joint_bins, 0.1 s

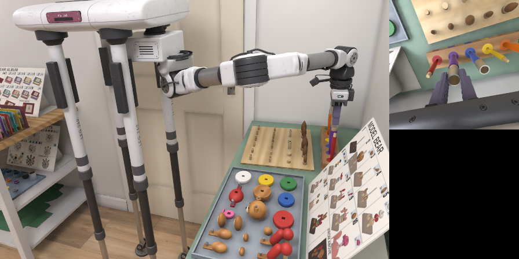R joints 35 105 -94 86 -74 86 -129, 803 89 179, 1 1 -100, 1 100 1, 21. Torso joints 643. Base. Camera 685 -1002 615, -33 85 -41, 94 33 -6

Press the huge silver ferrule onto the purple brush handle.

128 127 127 128 127 127 128 0 128 128 128 128
